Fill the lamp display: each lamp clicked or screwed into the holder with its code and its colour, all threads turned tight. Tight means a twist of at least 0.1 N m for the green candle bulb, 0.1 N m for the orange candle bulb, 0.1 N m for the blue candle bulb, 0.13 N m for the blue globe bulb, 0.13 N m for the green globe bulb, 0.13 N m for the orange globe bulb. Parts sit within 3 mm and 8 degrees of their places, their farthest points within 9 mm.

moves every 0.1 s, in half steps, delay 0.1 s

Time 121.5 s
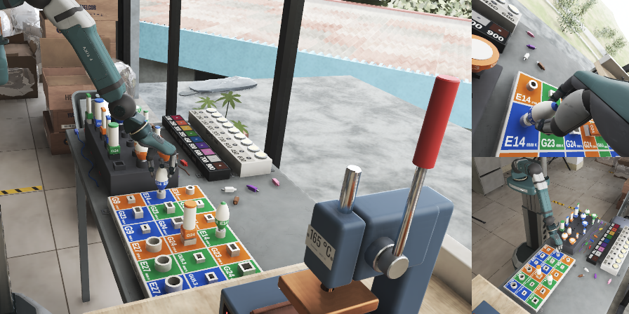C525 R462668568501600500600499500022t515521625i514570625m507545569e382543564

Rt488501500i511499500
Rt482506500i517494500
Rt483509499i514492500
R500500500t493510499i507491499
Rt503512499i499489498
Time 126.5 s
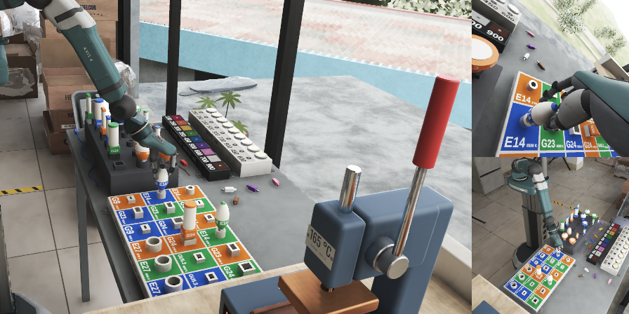C525 R462668568501600500600499500010t502529625i528562625m507545569e383543564

Rt514509497i492491496
Rt514511497i492490496
Rt513513496i493489496
Rt511514496
Rt505500500i498501500
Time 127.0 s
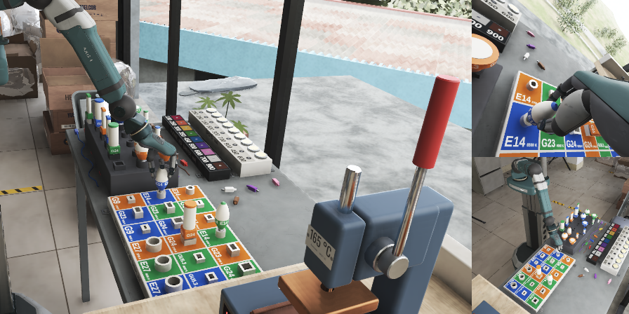C525 R462668567501600500600499500017t513524625i515566625m507545569e383543564

Rt503497500i499504500
Rt502496500i499505500
Rt498497500i502503500
Rt490500500i510500500
Rt483505500i516495500
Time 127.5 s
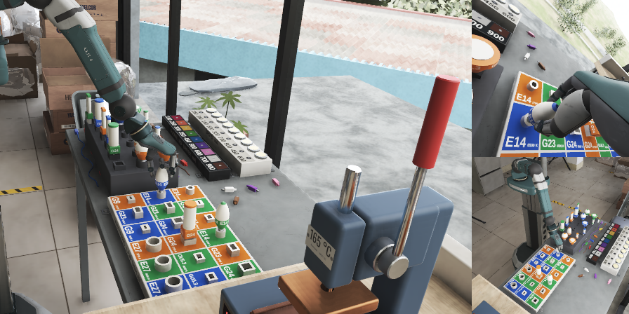C525 R462668568501600500600499500023t512520625i518571625m507545569e383543564

Rt483509500i516492500
Rt490510500i508491500
Rt501512500i500490499
Rt509513499i494487497
Rt510513499i492487496
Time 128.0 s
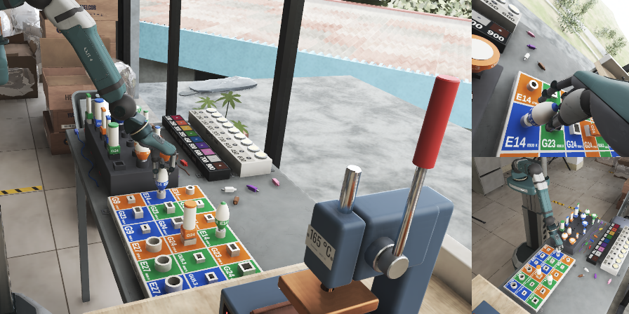C525 R462668568501600500600499500005t498532625i532560625m507545569e383543564

Rt511507500i493490497
Rt511506500i493491497
R499500498t513507499i493491496
Rt513508498i492491496
Rt514509497i492491496
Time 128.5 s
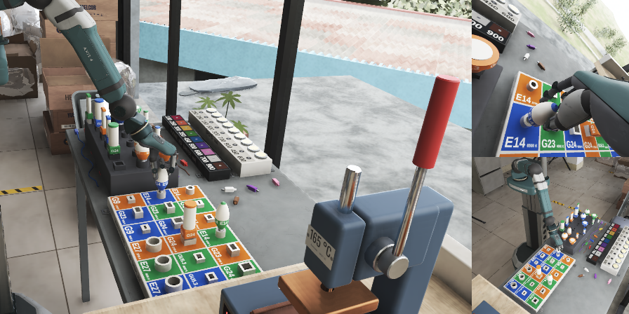C525 R462668568501600500600499500011t503528625i527563625m507545569e383543564

Rt514510497i492490496
Rt513512496i493489496
Rt511514496i494488496
Rt509515496
Rt503499500i498503500
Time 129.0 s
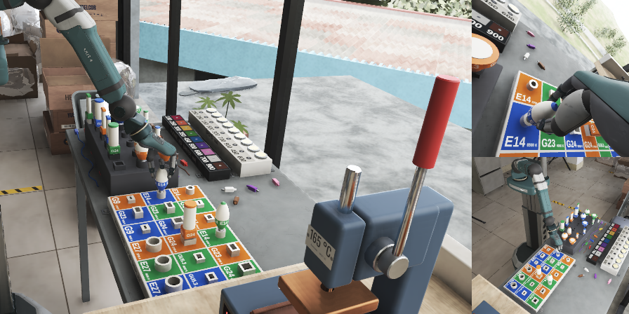C525 R462668567501600500600499500017t515523625i515566625m507545569e383543564

Rt501496500i499506500
Rt499496500i500505500
Rt493499500i507502500
R500500500t485503500i514497500
Rt482508500i517492500
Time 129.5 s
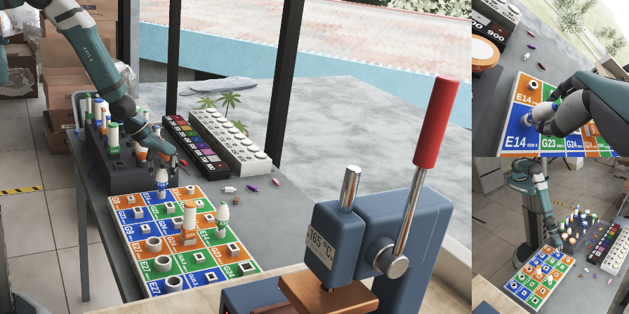C525 R462668568501600500600499500022t508520625i522571625m507545569e383543564

Rt487510500i512491500
Rt497511499i503490499
Rt506513499i495489497
Rt510513499i492487496
Rt511507500i493490497
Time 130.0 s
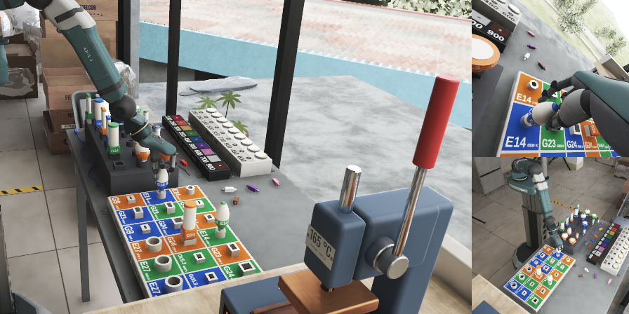C525 R462668568501600500600499500005t498533624i531560625m507545569e383543564

Rt512506500i494491497
Rt512506499i493491496
Rt513507498i493491496
Rt513509498i492491496
Rt514510497i492491496
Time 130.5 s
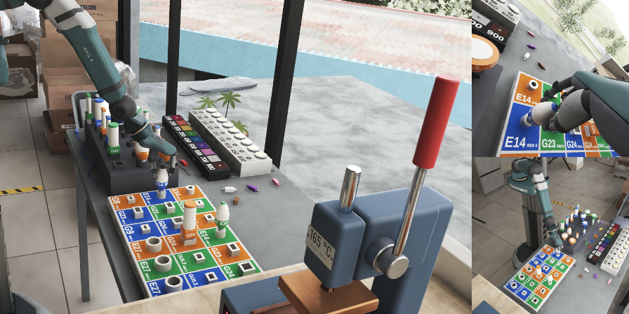C525 R462668568501600500600499500013t504527625i526564625m507545569e383543564

Rt513511497i492490496
Rt513513496i494488496
Ri497488497
Rt504500499i497501500
Rt503497500i499504500
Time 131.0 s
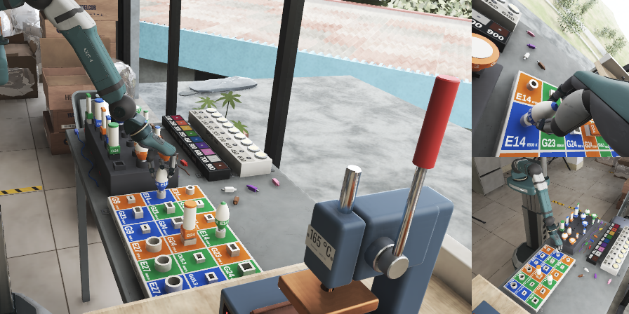C525 R462668567501600500600499500018t514523624i515567625m507545569e383543564

Rt502496500i499505500
R500500500t497498500i504503500
Rt488501500i511499500
Rt482506500i517494500
Rt483509500i514492500
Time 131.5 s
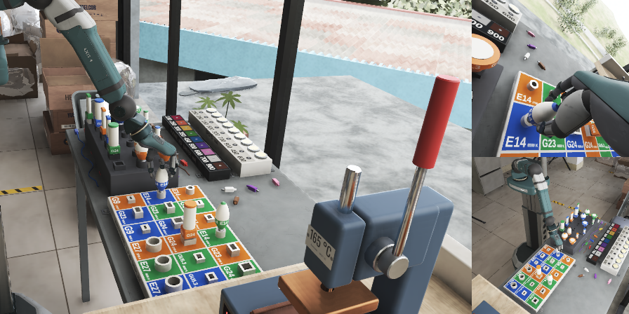C525 R462668568501600500600499500020t504522625i526569625m507545569e383543564

Rt492510500i506491500
Rt503512500i498489498
Rt510513500i494487497
Rt512508500i493490497
hold
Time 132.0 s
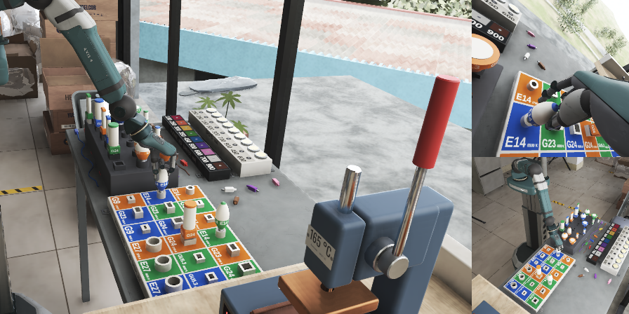C525 R462668568501600500600499500005t499532625i532560625m507545569e383543564

Rt511507499i493491496
Rt512507498i493491496
Rt513508498i492491496
Rt513509497i491491496
Rt514511497i492490496
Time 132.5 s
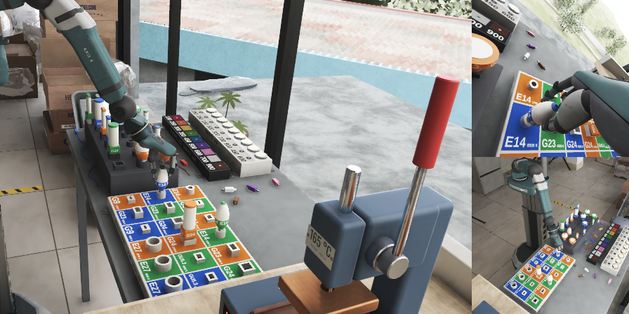C525 R462669568501600500600499500014t505526625i524565625m507545569e383543564

Rt513513497i494489496
Rt511514496i496488496
Rt505500499i496501500
Rt503498499i498503500
Rt503496500i499505500
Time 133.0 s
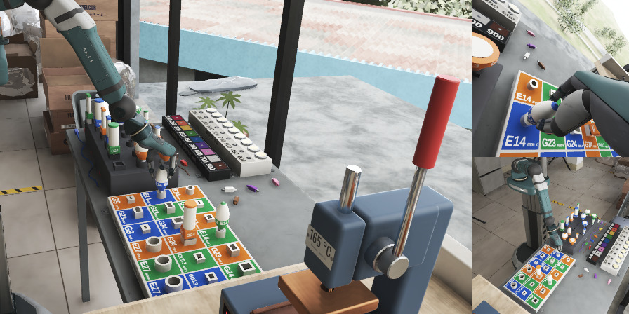C525 R462669568501600500600499500020t514522624i515568625m507545569e383544564

Rt500497500i501504500
Rt491500500i508501500
Rt484504500i515496500
Rt482509500i517491500
Rt489510500i510491500
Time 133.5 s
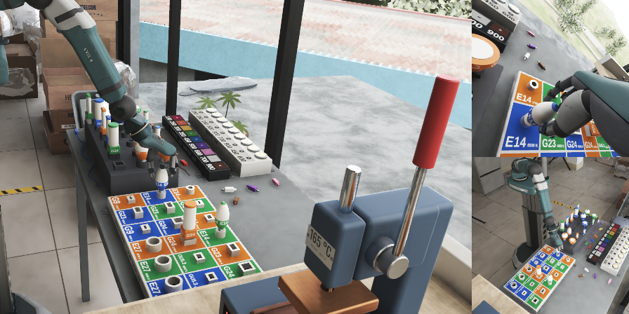C525 R462668568501600500600499500018t500523625i530567625m507545569e383543564

Rt499511500i502490499
Rt508513499i495488497
Rt510513499i492487496
Rt511507500i493490497
Rt511506500i493491497
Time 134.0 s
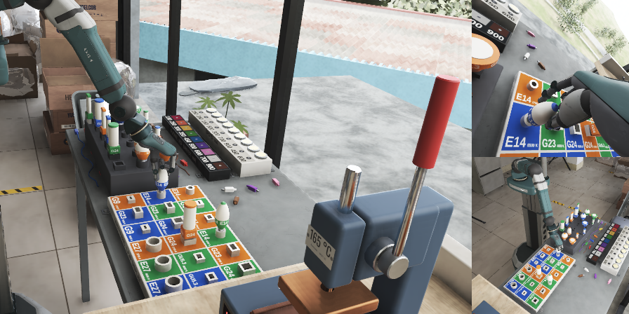C525 R462668568501600500600499500005t499532625i531560625m507545569e383543564

Rt512506499i492491496
Rt513507498i491491496
Rt514508498i491491496
Rt515509497i492491496
Rt516511497i493490496
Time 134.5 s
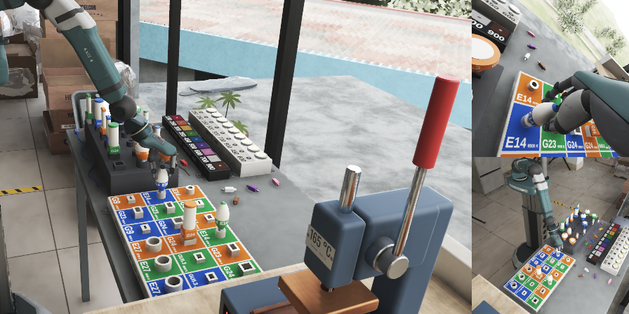C525 R462669568501600500600499500013t503527624i522564625m507545569e383544564

Rt515512497i494489496
Rt516512498
R497498495501502502500t513510499i498491498
Rt512502500i499499500
Rt512495501i498506500
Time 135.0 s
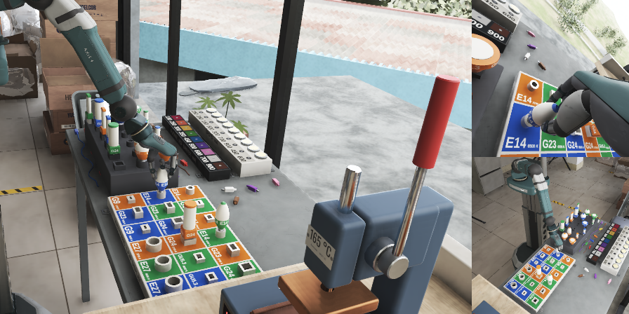C525 R462669568500600500600500500015t505525624i516566625m507545569e383544564

Rt511494501
Ri499504500
Rt501498500i500502500
Rt499499500i501501500
Rt500501500i500499500
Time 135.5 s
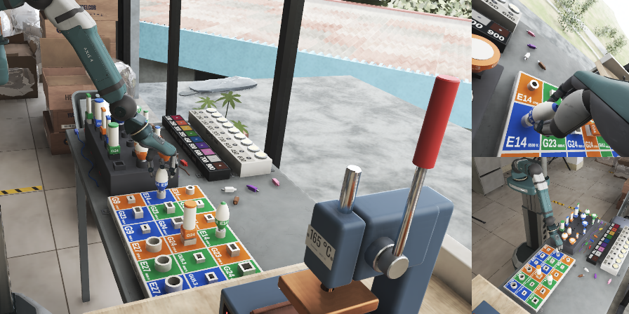C525 R462669568500600500600500500024t515519625i515572625m507545569e383543564

Rt500501500i500501500m500500502
Rm500499504
hold
R500494500t500496500i501505500m499499503
R500474500
R498448501i500504500
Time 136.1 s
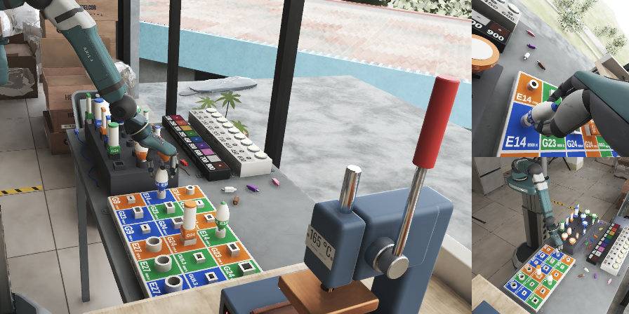C525 R462667568500600500600500500026t515518625i515575625m506543574e382542564

R497422502
R494408506500498500500
R489412518500496500500
R483426530500494500500
R474446544500492500500
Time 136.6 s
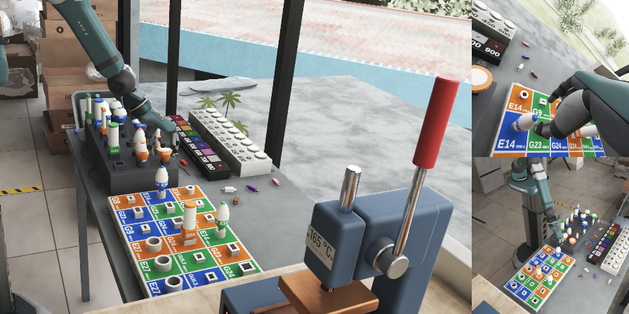C525 R460647570501600500600499501029t515516624i515578625m506543574e375524566

R466462558501490502500
R457478574501486502500
R449490586500484500500
R448498591500482500500
R448500591500482500500
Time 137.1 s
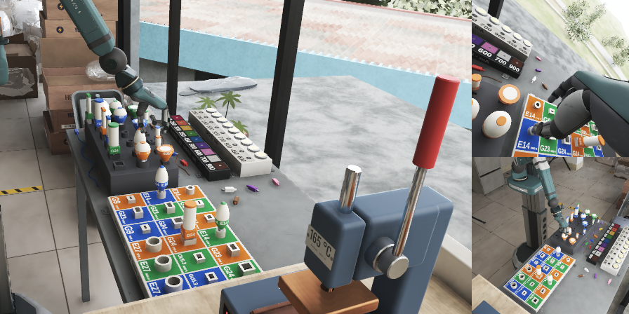C525 R449639588501600500599499513029t515516624i515578625m506543574e369515575

R448500588501482502500
R453502579501482502500
R466510558500488500500
R481516536500492500500
R491512517
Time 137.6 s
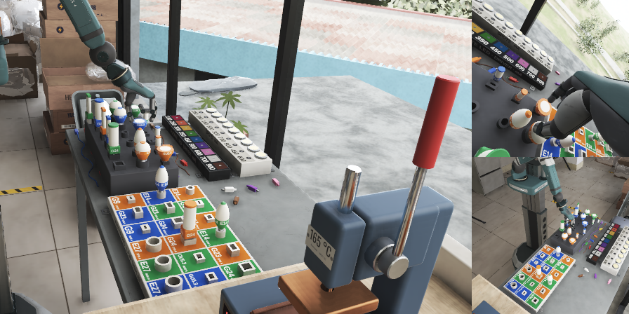C525 R438641607501600500596499527029t515516624i515578625m506543574e366514583

hold
hold
hold
hold
R501520502
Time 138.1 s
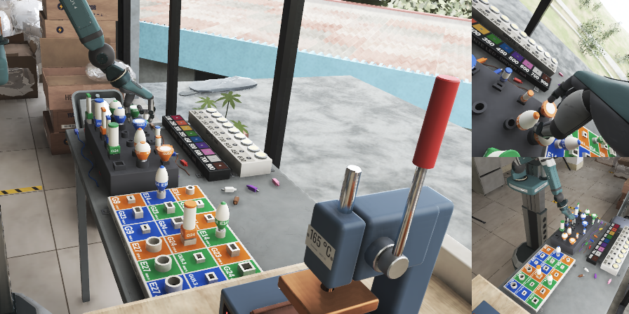C525 R437642608501600500596499528029t515516624i515578625m506543574e366514584

R501542502
R501556502
R500560500501502502500
R499548498
R499532498500500500500
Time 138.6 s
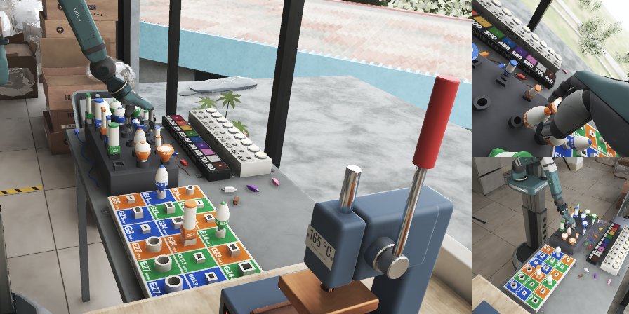C525 R437654609499600500596501528029t515516624i515578625m506543574e372524585

R500514500
R500504500
hold
hold
R497500502
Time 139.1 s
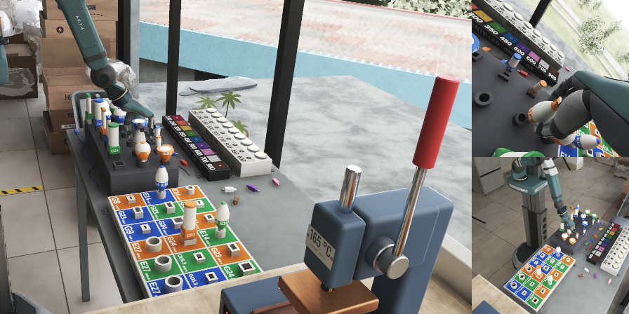C525 R438657609500600500596500528029t515516624i515578625m506543574e373526586

R495500503500498500500
hold
hold
hold
Rt500506500i500496500
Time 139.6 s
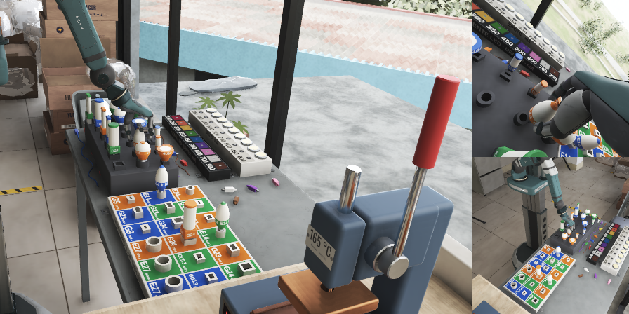C525 R437657609500600500596500529029t515516624i515578625m506543574e373525586

R500498500
Rt500506500i500496500
Rt500505500i500496500
Rt500504500i500496500
Rt500504500i500496500
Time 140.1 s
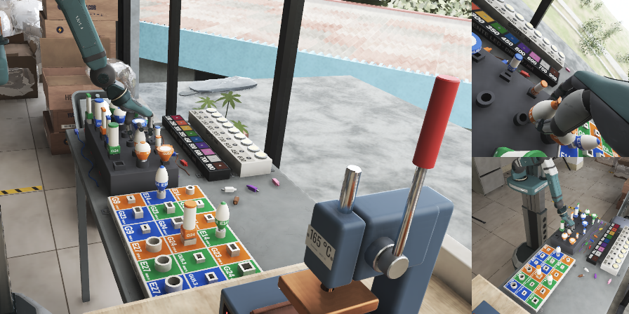C525 R437657609500600500596500529019t515524625i515573625m506543574e373525586

Rt500504500i500496500
Rt500503499i500497499
Rt500507498i501493499m500500498
Rt500511497i501489498m501500497
R500494500t501511497i501489498m501500497
R500480500t501511497i501488497m500500497
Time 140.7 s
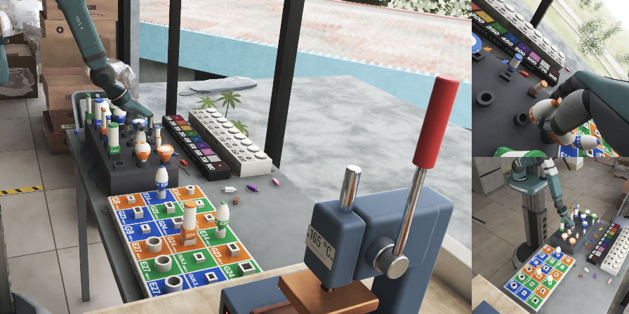C525 R437657609500600500596500529015t515527624i515570625m506543572e372525586

R499458498m500500497
R503438496m500500497
R510426492500502500500t501508499i501493499m500500497
R522424486500504500500t501505499i501496499m500500497
R536434475500506500500
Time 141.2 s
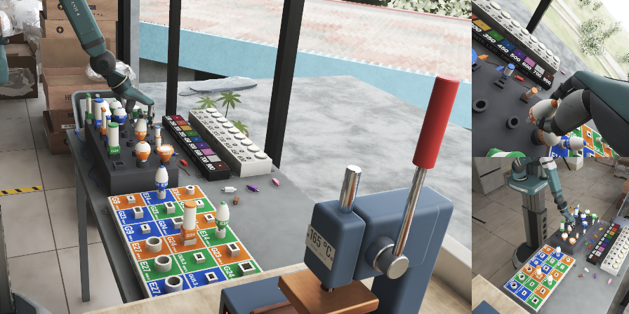C525 R439642608500600500596500528016t515526624i515570625m506543567e366514583

R549450466500508500500m500501499
R561468457500510500500t500505499
R574482447500512500500
R584492442500514500500
R589498439500514500500
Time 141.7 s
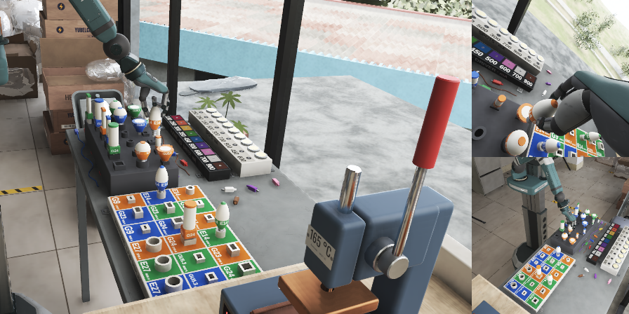C525 R455632597500600500598500519016t515526624i516571625m506544566e369516576

R585506439499512498500t500506499i500493499
R578514443499510498500t501507499i501492499m500500499
R568526450499510498500t501509498i501491498m500501498
R558542456499508498500t501510498i501490498
R547560465499506498500t501511497
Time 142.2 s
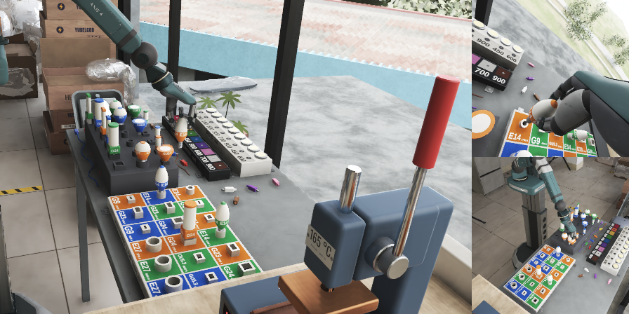C525 R476636583499600500600501508016t515526624i515570625m506545564e379532570

R536574473t501512497i501489498m500500499
R521580484499502498500
R510578492501502497500
R503564496
R499546498t501510498i502490498
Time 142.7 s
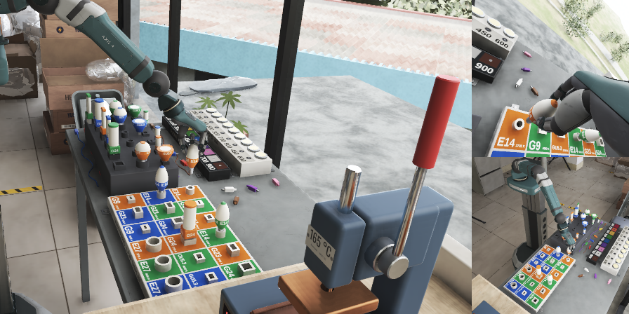C525 R483656578500600500600500506016t515527624i515570625m506545563e384551569

R498526501t501506499i501493499
R498510501t501504499i501495499m500500501
hold
Rt500505499m500499502
hold
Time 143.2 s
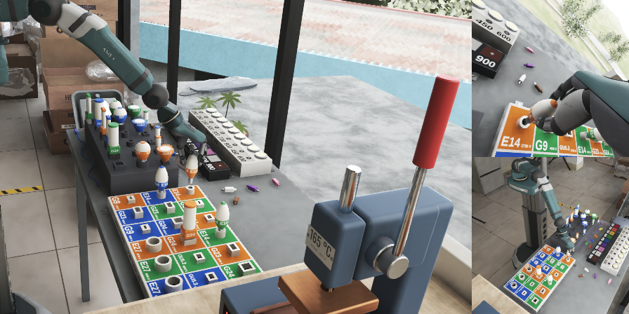C525 R483661578500600500600500506017t516526624i515570625m506545564e385554569

R501502497503504501500
R500508496509512500500
R499512494511514499500
R499512494508510498500
R500508496503506498500
